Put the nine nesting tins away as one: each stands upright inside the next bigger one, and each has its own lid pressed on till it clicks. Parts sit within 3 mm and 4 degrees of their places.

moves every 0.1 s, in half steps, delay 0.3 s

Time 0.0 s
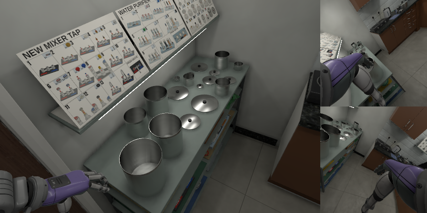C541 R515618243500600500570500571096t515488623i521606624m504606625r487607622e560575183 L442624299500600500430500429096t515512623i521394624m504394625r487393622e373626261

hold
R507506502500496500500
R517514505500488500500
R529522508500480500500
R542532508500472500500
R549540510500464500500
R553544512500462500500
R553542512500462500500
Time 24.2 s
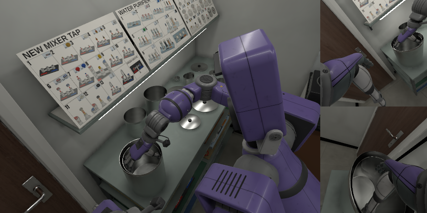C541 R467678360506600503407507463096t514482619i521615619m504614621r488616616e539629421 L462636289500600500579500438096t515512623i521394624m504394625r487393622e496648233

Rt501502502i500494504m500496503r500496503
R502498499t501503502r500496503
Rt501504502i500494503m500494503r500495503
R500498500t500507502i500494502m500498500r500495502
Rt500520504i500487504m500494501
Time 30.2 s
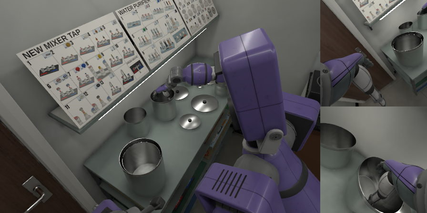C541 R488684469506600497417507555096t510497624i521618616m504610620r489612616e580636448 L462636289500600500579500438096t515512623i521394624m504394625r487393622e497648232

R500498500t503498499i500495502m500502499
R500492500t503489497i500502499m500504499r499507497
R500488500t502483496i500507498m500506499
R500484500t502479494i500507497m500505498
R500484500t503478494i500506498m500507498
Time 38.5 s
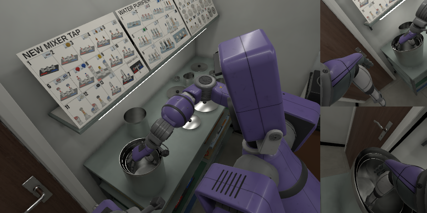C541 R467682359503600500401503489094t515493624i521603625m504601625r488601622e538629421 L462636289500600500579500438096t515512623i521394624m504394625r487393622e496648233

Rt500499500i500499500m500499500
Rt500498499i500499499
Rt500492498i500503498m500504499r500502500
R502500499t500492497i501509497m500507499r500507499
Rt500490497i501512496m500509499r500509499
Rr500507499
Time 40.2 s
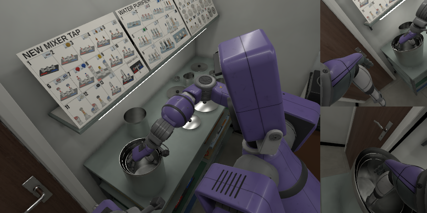C541 R467682359503600500401503489096t514492624i521605624m504606625r488608621e538629421 L462636289500600500579500438096t515512623i521394624m504394625r487393622e496648233

Rt504482492m500511497
Rt505483492m499511496
Rm499512496r499504498
Rt505484493
Rt504485493
Rt504485493m499512495r499505498
Rt504486493m499513495
R500498500t504486494
Rt504486494r499504499
Rm500512496
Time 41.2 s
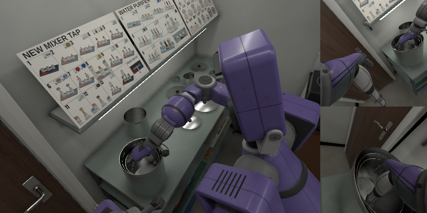C541 R467682359504600500401503489096t516494624i521605624m504608624r488609620e538629421 L462636289500600500579500438096t515512623i521394624m504394625r487393622e496648233

hold
Rt502485494
Rt502485494
Rm500511497r499501499
Rt501485494
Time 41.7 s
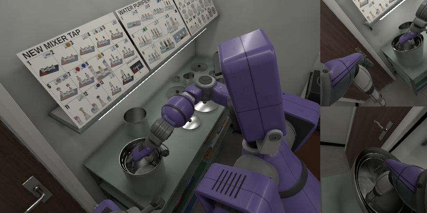C541 R467682359504600500401504489096t518495624i521605624m504609624r488611620e538629421 L462636289500600500579500438096t515512623i521394624m504394625r487393622e496648233

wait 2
Rr499501500
Rt501485494
hold
Rm499510497r499500500
hold
Rt500486494
Rm499509497
hold
Rt501486494
Rm500510497
hold
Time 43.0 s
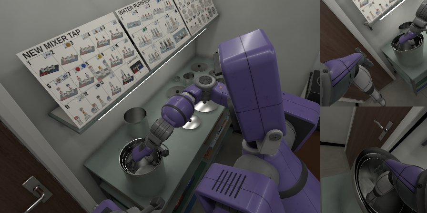C541 R467682359504600500401504489096t516494624i521605624m504609624r487610620e538629421 L462636289500600500579500438096t515512623i521394624m504394625r487393622e496648233

hold
Rm500510496
Rt502487495
Rr500501500
hold
hold
Rr501500500
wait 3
Rm499510496r499500500
Rt502487494
R497500500
Rm499511497
Rt502487495
Rt500498499i500496501m499505499r500496501
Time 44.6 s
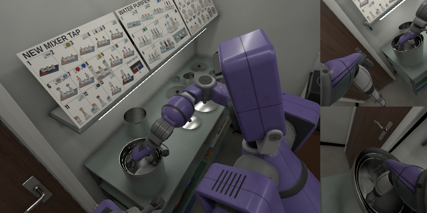C541 R467682359503600500401503489096t516494623i521606624m504608624r487609621e538629421 L462636289500600500579500438096t515512623i521394624m504394625r487393622e496648233

Rt499500501i500494501m500495501r500494501
Rt499500501i500495501m500491501
Ri500500499m500496501r500494500
Rm500496500
Rm500497500r500497500
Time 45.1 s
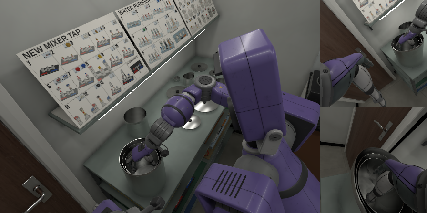C541 R467682359503600500401503489089t516494624i521596627m504602625r487604621e538629420 L462636289500600500579500438096t515512623i521394624m504394625r487393622e496648233

Rt499497499
hold
Rt500506501i500505499m500498500
Rt500520502i500498500m500494500
Rt501531501i500490501m500491500
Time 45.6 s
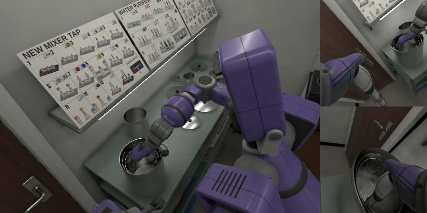C541 R467682359504600500401504489089t515493624i520595627m504599625r488600621e538629420 L462636289500600500579500438096t515512623i521394624m504394625r487393622e496648233

Rt501521500i500491501m500494500
Rt500483498i501507498m500506500
hold
hold
R500478500
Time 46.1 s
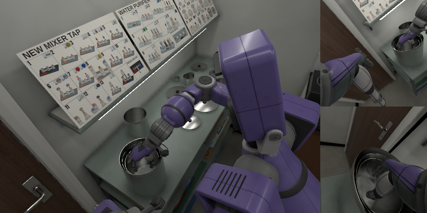C541 R467682359504600500401504489072t516508626i521594627m504595625r488600621e538629420 L462636289500600500579500438096t515512623i521394624m504394625r487393622e496648233

R500454500
R500430500
R501412502
R501406504
R498410514501502502500t500503500i500498500m500497500r500497500
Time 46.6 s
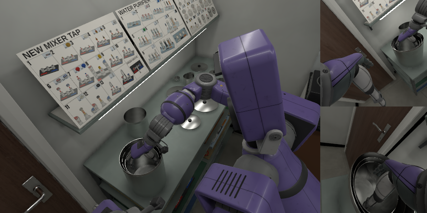C541 R467670359503600500401503489089t515495624i521599626m504599625r488600621e538625420 L462636289500600500579500438096t515512623i521394624m504394625r487393622e496648233

R499434544499508506500t500508500i500492500m500491500r500491500
R497458577499514508500t500512500i500489500m500488500r500488500
R495478596500516510500t500503500i500499500m500499500r500495500
R494492602502518512500t500515500i499493500m500496500r500496500
R491510601500518513500t500503500i500497500
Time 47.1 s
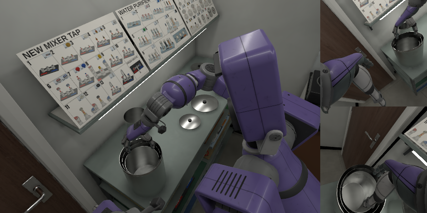C541 R466652371499600499400499496070t515505625i521589626m504589625r488589621e544616424 L462636289500600500579500438096t515512623i521394624m504394625r487393622e496648233

R490522600500518513500
R490532597502518512500i500500499m500498500r500499500
R490538597503520513500
R489538596503520513500
R488534594503520510500
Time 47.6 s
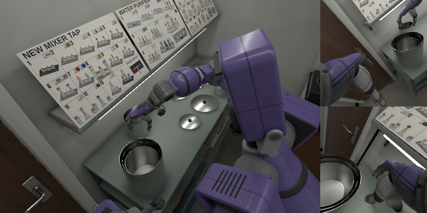C541 R463657399487599501402487513063t515508625i521586625m504586625r488587621e555621435 L462636289500600500579500438096t515512623i521394624m504394625r487393622e496648233

R479532593503518510500
R469530593504518512500i500500501
R460526585504516512500
R457522578505514509500
R463516560503510508500
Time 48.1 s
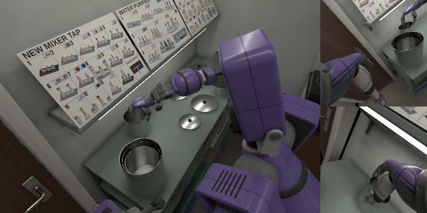C541 R457665425477597507408476530064t515508625i521587625m504586625r488587621e561629440 L462636289500600500579500438096t515512623i521394624m504394625r487393622e496648233

R473510540502506506500
R483504521502504503500
hold
R499498498501500502500
hold
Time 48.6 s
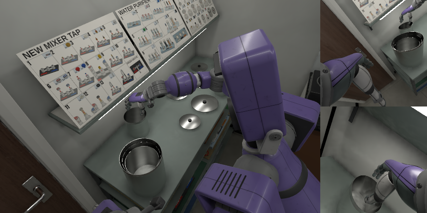C541 R449668437473596511411471535063t515508625i521586626m504586625r488587621e558633439 L462636289500600500579500438096t515512623i521394624m504394625r487393622e496648233

R500504500
R490520503499500498500
R482540506498500494500t500496500i500503500m500504500r500503500
R488566504494500482500t500493500i500507500m500507500r500507500
R497584500490500475500
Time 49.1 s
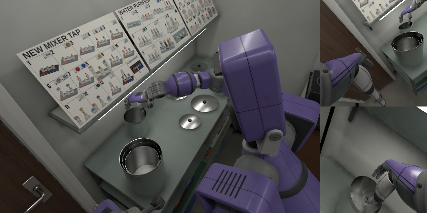C541 R448670437473596511411471535063t515508625i521586626m504586625r488587621e557634438 L462636289500600500579500438096t515512623i521394624m504394625r487393622e496648233

R502576499490500477500t500496500
R504556499492500483500
R516530495494500487500
R530510486496500488500
R542504482496500485500t500495499
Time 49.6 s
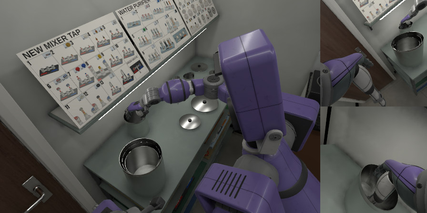C541 R448688437490599503407490537075t515503625i521593626m504592625r488593622e550639433 L462636289500600500579500438096t515512623i521394624m504394625r487393622e496648233

R548500480495500484500t500490499i500503500m500506500r500503500
R542498482493500485500t500482498i500509500m499513500r500508500
R534500488494500487500t501474494i500511498m499520498r500510500
R519502492t502472492i500511497m499523496r500511498
Rt503469489m499521494r500511498
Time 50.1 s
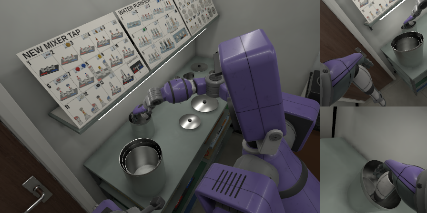C541 R458689432503600499407503537079t514503626i521598626m504595626r488597622e554637436 L462636289500600500579500438096t515512623i521394624m504394625r487393622e496648233

Rt504465487m499519493r499512497
R500502500t505461485m499519492r499513497
Rt506458483m499520492r499513496
Rt508455481m499520491r499512495
Rt510455481m499521491r499512495
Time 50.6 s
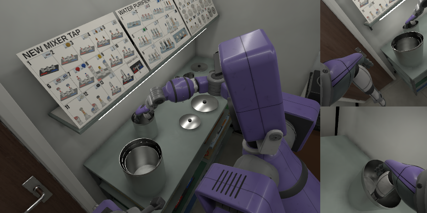C541 R461689431506600498407506537087t511504626i521609623m504604626r488605622e555637437 L462636289500600500579500438096t515512623i521394624m504394625r487393622e496648233

Rm498522491r498512494
R499496498t512455481m498523490r498513494
R499490498t513455482m498524490
R497484500t513456481m498525489r497514494
R498482501t512455481r497515494
R500488500t512455481m498525488r496515493
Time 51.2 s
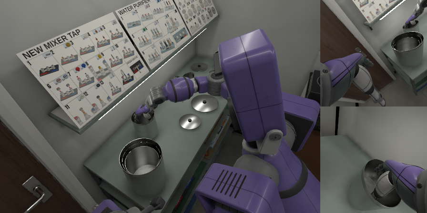C541 R461688431506600498407507537086t515505627i521609623m504605625r489606621e555637437 L462636289500600500579500438096t515512623i521394624m504394625r487393622e496648233

Rt511455481m498526488r496516493
hold
Rm498526489r495516493
hold
Rm498526489
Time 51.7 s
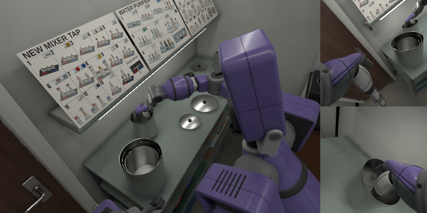C541 R461686431506600498407507537086t516507627i521609623m504607624r489608621e555636437 L462636289500600500579500438096t515512623i521394624m504394625r487393622e496648233

Rr495516492
Rm498527489
R502492499500500503500m498527488r494516492
R506476495501500507500e509484508
R512458486502496509500r494517492
R522444470502492509500m499527488
R533434458501490507500
R540428450500488503500
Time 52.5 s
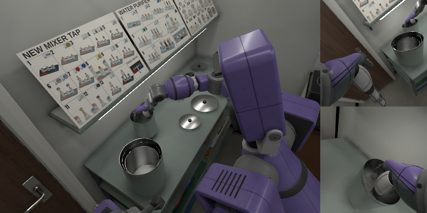C541 R462681430502600498407503535086t516508627i521609623m503608624r488608621e558633439 L462636289500600500579500438096t515512623i521394624m504394625r487393622e496648233

R546420446500486500500t509453481m500527488r494517492
R547418447499486498500
R547414450499486498500t508453481r494517491
R542414454499486498500
R537414453500488500500t507453481m501527488
